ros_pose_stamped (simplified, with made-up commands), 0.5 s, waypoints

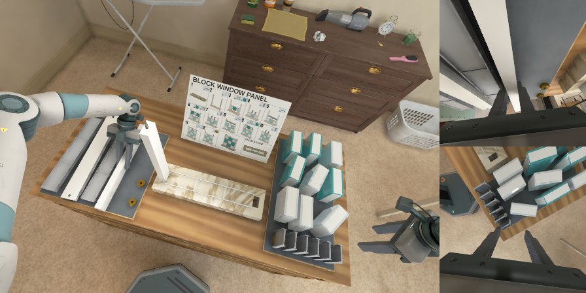R 672 -350 260, 4 3 -100, 95 -33 3, 66. L 454 500 32, -60 -21 -77, 34 -94 0, 24. Base. Camera 339 32 878, 45 20 -87, 56 -82 10
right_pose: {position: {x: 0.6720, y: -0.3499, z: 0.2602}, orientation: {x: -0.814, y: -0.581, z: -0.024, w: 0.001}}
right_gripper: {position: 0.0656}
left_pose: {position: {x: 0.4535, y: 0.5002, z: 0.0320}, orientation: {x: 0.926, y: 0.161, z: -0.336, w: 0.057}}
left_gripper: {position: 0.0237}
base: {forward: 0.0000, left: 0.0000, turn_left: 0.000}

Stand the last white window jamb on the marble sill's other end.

right_pose: {position: {x: 0.6914, y: -0.3356, z: 0.2375}, orientation: {x: -0.907, y: -0.411, z: -0.092, w: -0.002}}
left_pose: {position: {x: 0.4800, y: 0.5077, z: 0.1210}, orientation: {x: 0.943, y: 0.163, z: -0.287, w: 0.049}}
left_gripper: {position: 0.0000}
base: {forward: 0.0000, left: 0.0001, turn_left: 0.000}
